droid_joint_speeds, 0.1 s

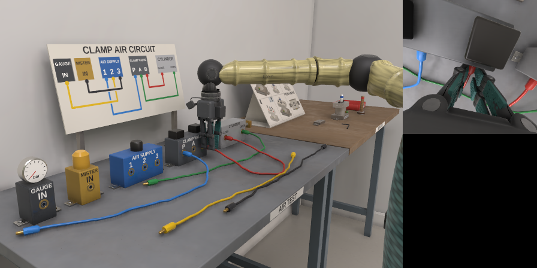R joints 101 44 81 91 98 89 39, 825 -239 56, 1 -1 -100, 12 -99 1, 15. Torso joints 518. Camera 52 607 377, 67 -70 -25, -72 -69 0

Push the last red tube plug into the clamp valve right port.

[0.01, 0.03, -0.01, 0.05, -0.02, -0.01, 0.04, 1.00, 0.000]
